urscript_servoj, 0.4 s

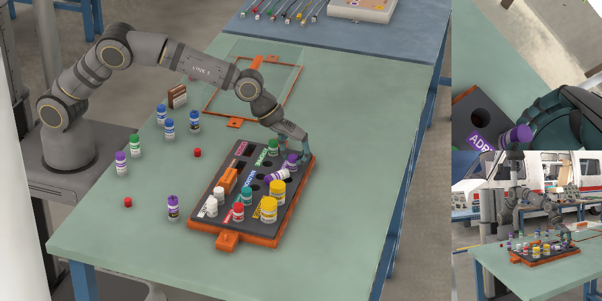R joints 2 35 12 76 -19 33 18, 644 66 63, 2 0 -100, 100 0 2, 20, tips 13 22 105, 18 55 106, 3 55 105. Torso joints 465. Camera 1003 -1361 1120, -29 77 -58, 94 34 -1
servoj([0.0325, 0.6024, 0.2078, 1.3260, -0.3269, 0.5822, 0.3172])
rq_move(192)
set_thumb([0.013, 0.022, 0.105])
set_index([0.018, 0.055, 0.106])
set_middle([0.003, 0.055, 0.105])
set_torso([0.465])

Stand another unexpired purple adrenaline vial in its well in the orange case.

servoj([0.0475, 0.5728, 0.2177, 1.3167, -0.3057, 0.6107, 0.3137])
rq_move(139)
set_thumb([0.013, 0.014, 0.105])
set_index([0.018, 0.064, 0.105])
set_middle([0.003, 0.064, 0.105])
